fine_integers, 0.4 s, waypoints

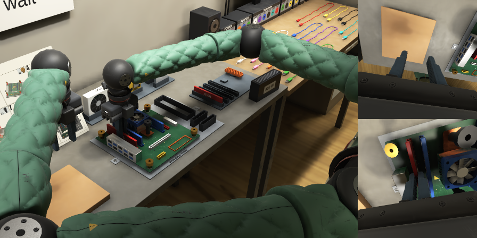R 789 99 50, 0 0 -100, -6 -100 0, 5. L 758 336 174, 0 0 -100, -6 -100 1, 42. Camera 50 830 823, 48 -67 -57, -80 -60 3
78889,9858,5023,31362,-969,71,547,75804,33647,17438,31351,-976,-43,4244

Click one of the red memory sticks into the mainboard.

78900,9840,4921,31354,-959,28,2047,75875,33667,17422,31348,-976,-50,4244
